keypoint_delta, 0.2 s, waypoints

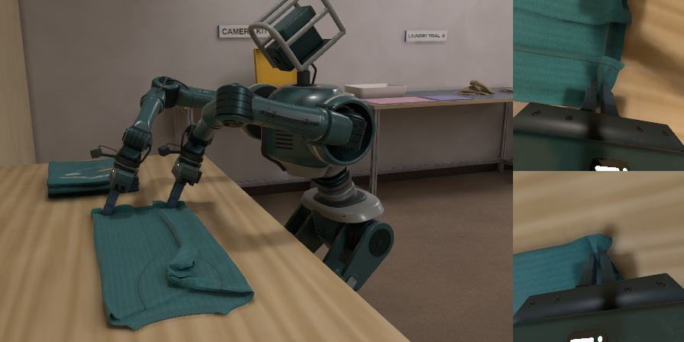R -409 450 1398, -40 90 -14, -31 1 95, 9. L -244 450 1458, -41 90 -13, -31 0 95, 9. Base. Camera 1269, 0 24 97, 100 1 0

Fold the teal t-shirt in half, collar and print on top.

R500500499500501504503501495 L500500498503501495500501504 B500500500
